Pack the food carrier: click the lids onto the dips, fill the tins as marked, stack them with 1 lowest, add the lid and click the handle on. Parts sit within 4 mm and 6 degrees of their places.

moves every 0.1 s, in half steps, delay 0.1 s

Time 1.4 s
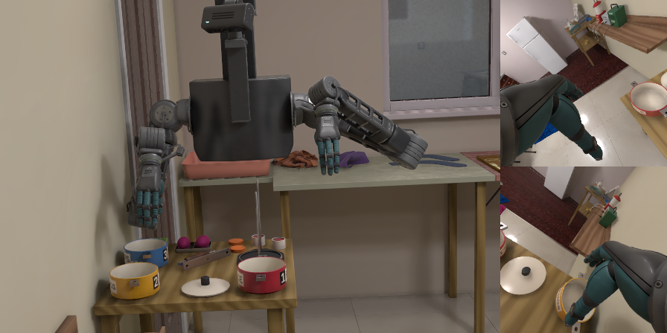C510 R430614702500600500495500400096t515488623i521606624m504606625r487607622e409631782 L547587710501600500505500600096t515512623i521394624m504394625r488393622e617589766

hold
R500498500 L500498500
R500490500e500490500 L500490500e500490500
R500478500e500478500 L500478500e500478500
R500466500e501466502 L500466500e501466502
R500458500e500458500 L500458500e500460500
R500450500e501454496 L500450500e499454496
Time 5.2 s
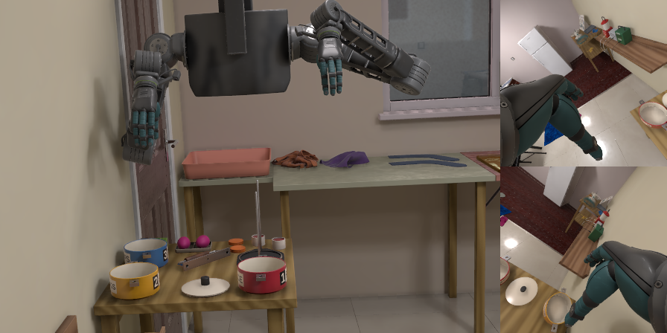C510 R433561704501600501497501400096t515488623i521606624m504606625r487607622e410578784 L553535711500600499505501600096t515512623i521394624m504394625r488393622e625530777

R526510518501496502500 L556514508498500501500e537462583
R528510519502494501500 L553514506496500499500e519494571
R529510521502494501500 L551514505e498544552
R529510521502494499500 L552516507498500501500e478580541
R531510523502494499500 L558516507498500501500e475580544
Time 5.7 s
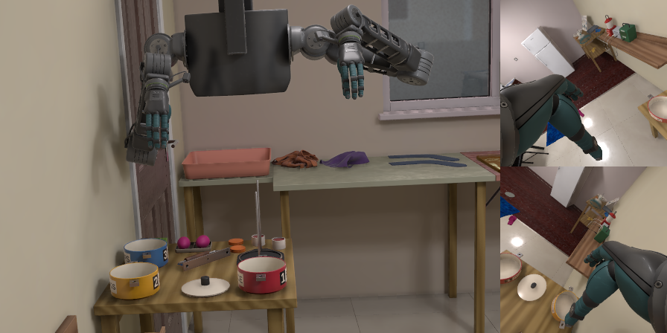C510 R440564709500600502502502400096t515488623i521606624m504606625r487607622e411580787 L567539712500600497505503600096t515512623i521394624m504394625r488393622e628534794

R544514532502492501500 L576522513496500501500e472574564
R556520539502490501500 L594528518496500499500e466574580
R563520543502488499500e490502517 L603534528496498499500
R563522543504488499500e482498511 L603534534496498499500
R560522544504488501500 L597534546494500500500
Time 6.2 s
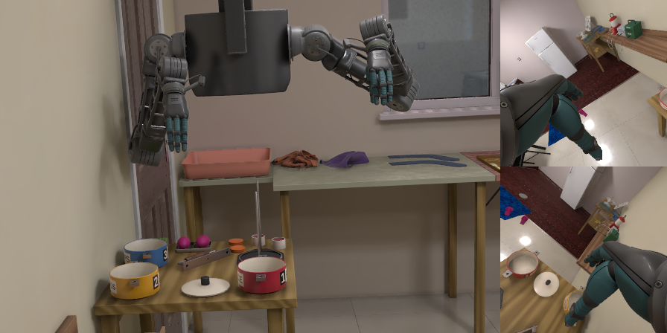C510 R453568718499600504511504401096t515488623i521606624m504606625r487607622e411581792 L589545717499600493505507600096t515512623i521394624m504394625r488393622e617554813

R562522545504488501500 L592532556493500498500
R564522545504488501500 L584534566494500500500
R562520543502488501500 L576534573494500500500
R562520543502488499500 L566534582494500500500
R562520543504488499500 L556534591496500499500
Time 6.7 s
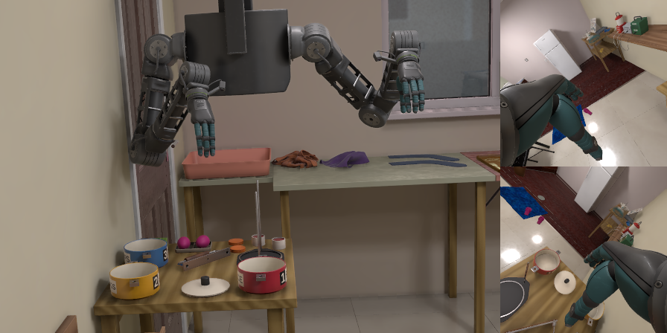C510 R470574730497600507521507403096t515488623i521606624m504606625r487607622e414583796 L612554733499599487505513599096t515512623i521394624m504394625r488393622e599565833

R563522543504488501500e514504505 L545532598496500499500
R563522543504488501500e501498487 L537528600496500499500
R562522543502488501500e501498489 L526526605496500499500
R562522543502488501500e516502500 L519526607496500499500
R564522545504488499500e527506507 L513526608496500501500
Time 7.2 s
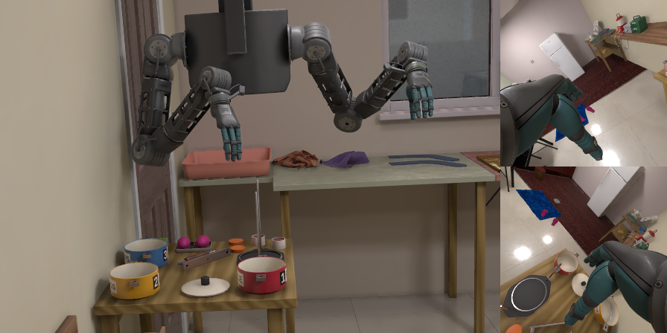C510 R486579742496599509532510406096t515488623i521606624m504606625r487607622e418583795 L622562759500598482505518598096t515512623i521394624m504394625r488393622e577569849

R562520543504488499500 L511526609496500501500
R561520541504488501500 L509524609496500501500
R561520541504488501500 L507522610496500499500e428500517
R554518537502490499500 L507522610496500499500e437514490
R544514532502492499500 L506524606496500501500e455528465
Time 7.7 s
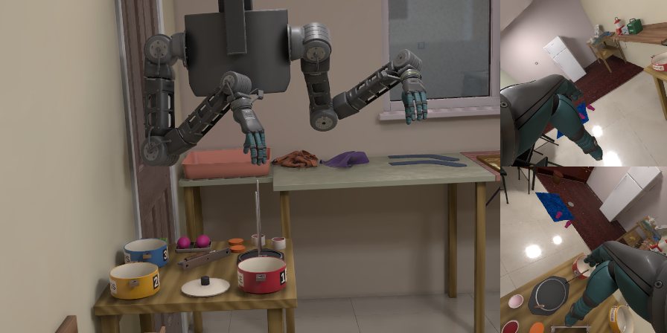C510 R503585753494599512542514410096t515488623i521606624m504606625r487607622e425584797 L625568788500597478505522597096t515512623i521394624m504394625r488393622e558569855

R531510523502494499500 L507524602496500501500e474534451
R523508515502496499500 L508522591496500501500e494534446
L504516569e506526455
L504510546e512518468
R500500500 L504506524501500502500e510510483
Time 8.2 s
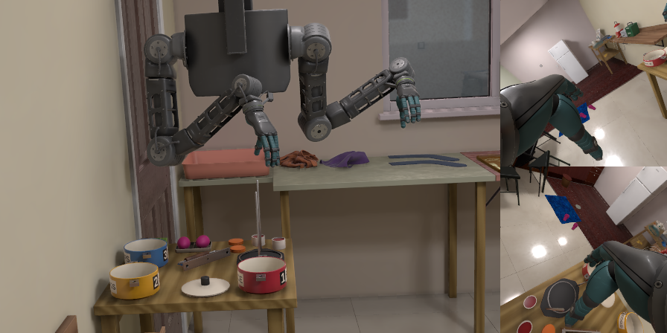C510 R509587758494599513545514412096t515488623i521606624m504606625r487607622e428584797 L626573811500597474505526596096t515512623i521394624m504394625r488393622e555576844

hold
hold
hold
hold
hold
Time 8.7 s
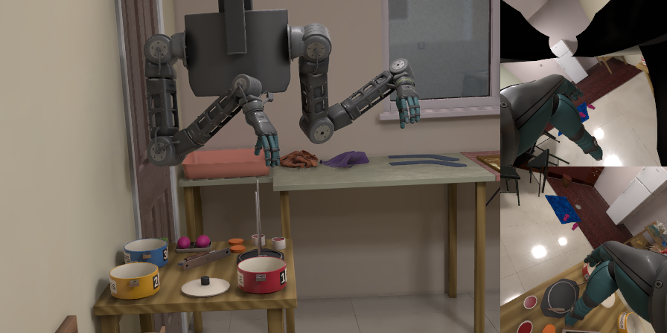C510 R509587758494599513545514412096t515488623i521606624m504606625r487607622e428584797 L626573813499597474504526596096t515512623i521394624m504394625r488393622e555577843

B501500497
B503500492
B505500486
B507500480
B509500475
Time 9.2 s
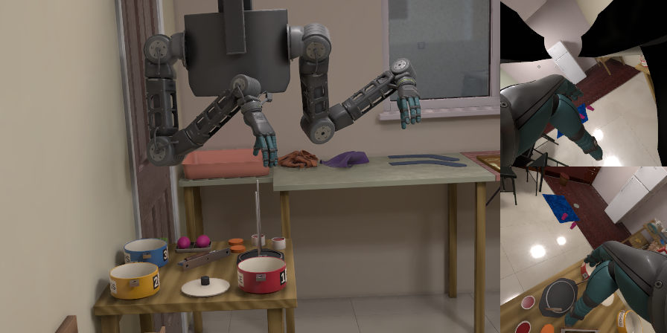C510 R506587755495599513541514410096t515488623i521606624m504606625r487607622e427584798 L626573805498597474509526596096t515512623i521394624m504394625r488393622e556577839

B511501469
B513501464
B516501458
B519502453
B522503448
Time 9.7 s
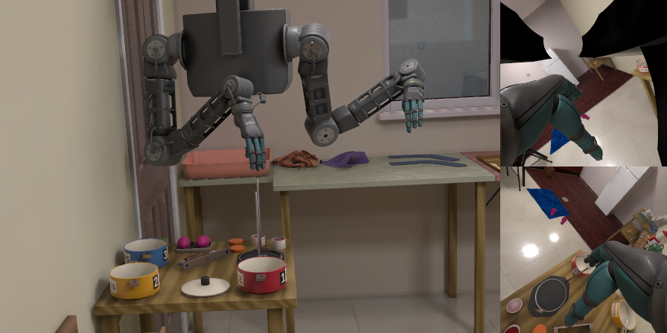C510 R497587747496599514529514405096t515488623i521606624m504606625r487607622e425584799 L623573780494597475521526594096t515512623i521394624m504394625r488393622e558577822

B524504443
B527506439
B529508435
B532510431
B534513427
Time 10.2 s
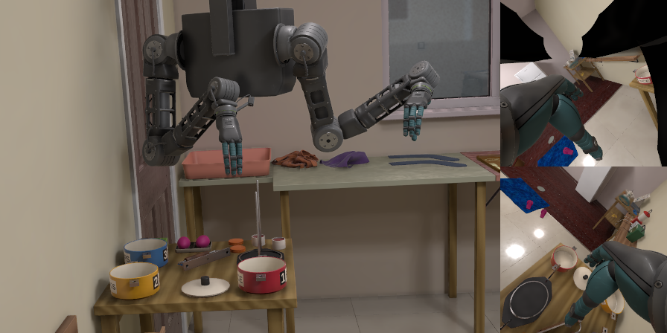C510 R482587732500599514507514401096t515488623i521606624m504606625r487607622e424584800 L612573736489597477542526587096t515512623i521394624m504394625r488393622e559577792

B536516424
B538519422
B539522419
B539526417
B539529415
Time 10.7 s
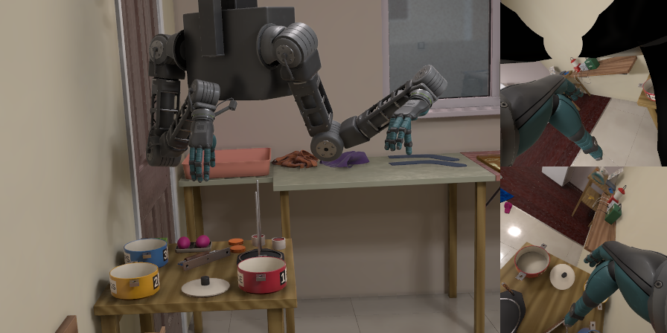C510 R464587714504599514478514403096t515488623i521606624m504606625r487607622e427584796 L589573681483597481565526571096t515512623i521394624m504394625r488393622e554577750

B539532413
B538536412
B535539411
B533541411
B531543411
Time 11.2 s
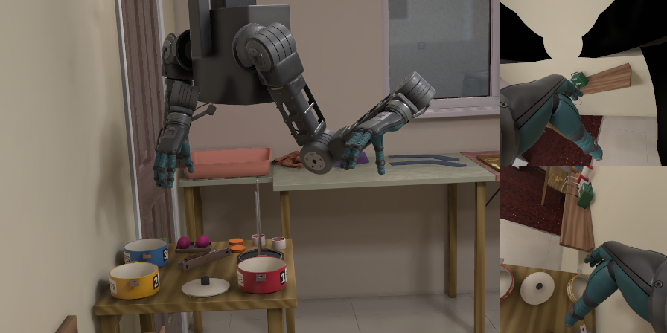C510 R446587698508599512449514415096t515488623i521606624m504606625r487607622e437584787 L554573627478597488585526547096t515512623i521394624m504394625r488393622e543577703

B527545412
B523546413
B520545414
B517545416
B513544418
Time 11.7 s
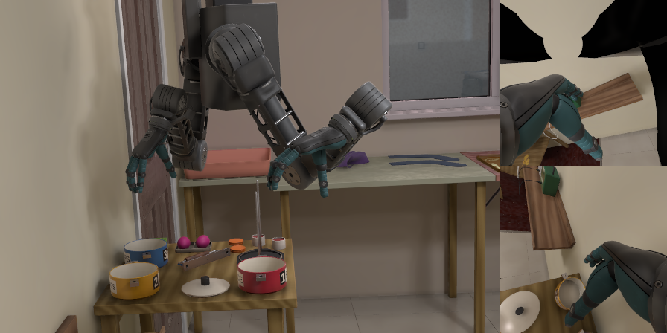C510 R432587687511599509425514436096t515488623i521606624m504606625r487607622e452584775 L512573585475597495595526518096t515512623i521394624m504394625r488393622e526577661

B510542420
B507540422
L499500502 B504537426
B502535429
B500532433
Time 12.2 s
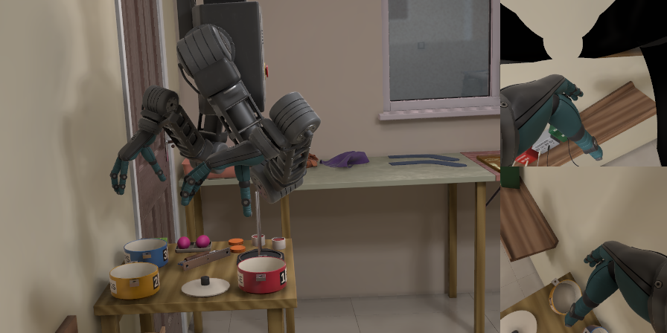C510 R425587683513599505410514459096t515488623i521606624m504606625r487607622e468584761 L474573562475597502596526491096t515512623i521394624m504394625r488393622e508577632

B498529437
B497525442
B497522446
B497520451
B496517455
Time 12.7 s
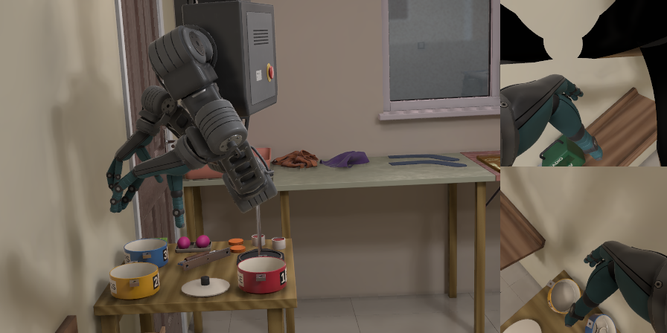C510 R422587683514599502403514479096t515488623i521606624m504606625r487607622e481584751 L446573555476597508592526471096t515512623i521394624m504394625r488393622e493577616

B496514461
B496512466
B497510472
B497507478
B498505484
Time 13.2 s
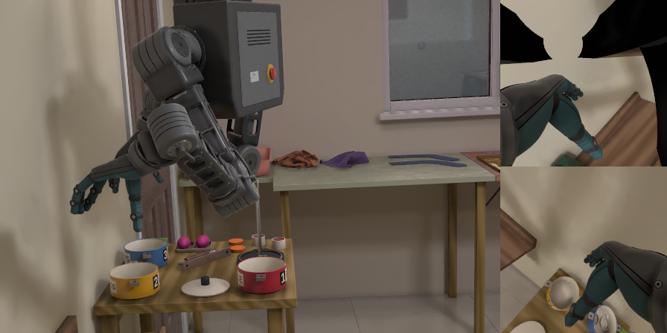C510 R423587684514599501401514491096t515488623i521606624m504606625r487607622e489584744 L430573554477597511588526460096t515512623i521394624m504394625r488393622e485577609

B499503489
hold
hold
hold
hold
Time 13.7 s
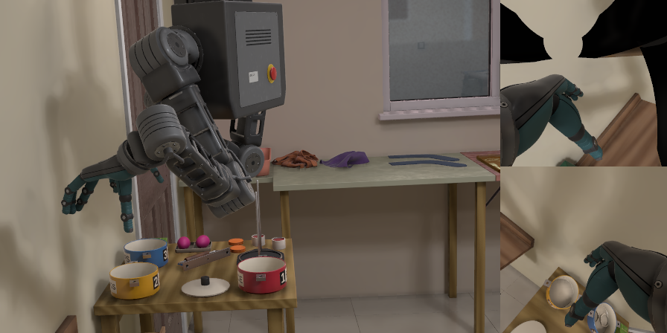C510 R423587685514599501401514492096t515488623i521606624m504606625r487607622e490584743 L428573555477597511587526459096t515512623i521394624m504394625r488393622e483577608

hold
hold
hold
Ri498500500m500487500r500495501
Ri496500500m500461491r500472499
Ri495500500m501444468r501440477
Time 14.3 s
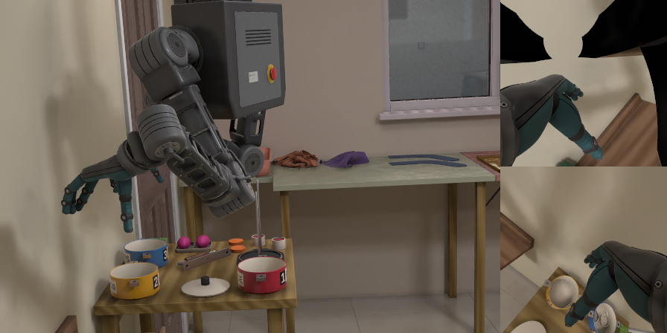C510 R423587684514599501401514492094t515488623i519606624m504589624r487597623e490584743 L428573555477597511587526459096t515512623i521394624m504394625r488393622e483577608

Rm502455454r502442452
Ri498500500m502478461r505469452
Rm501495480r502493469
Rr500500489
Rm500500498r500500495
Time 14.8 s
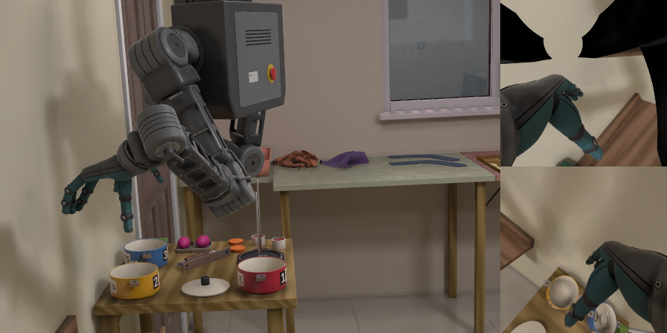C510 R423587684514599501401514492072t515488623i515605624m506544575r490540568e490584743 L428573555477597511587526459096t515512623i521394624m504394625r488393622e483577608

R504504505500496500500t500509501i500491501
R511512516498490501500t500512501i500489501
R521524532498480501500t500514501i500486501
R532538547498470501500t500512500i500488500
R539544558497464503500t500508501i500490501m500500499r500500499
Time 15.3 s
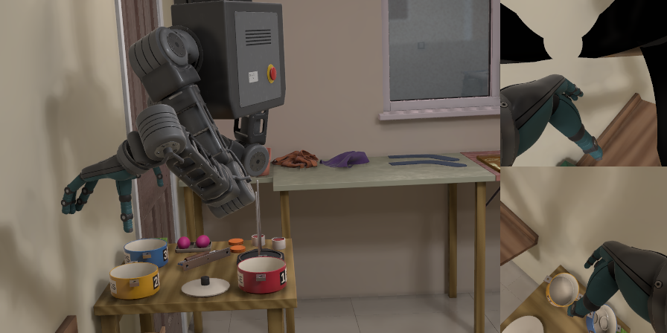C510 R427592690514599501403514479048t515503624i515589625m506544574r490540566e497584754 L428573555477597511587526459096t515512623i521394624m504394625r488393622e483577608

R540546562497462503500t500503500i500498500m500499500
R542546561496462501500t500510500i500491500m500500499
R539546560496462501500t500500499i499500500m500500501
R541548559496462501500t500506500i500493500m500501500
R541548559496462501500t500497500i500504500m500500501r500500501
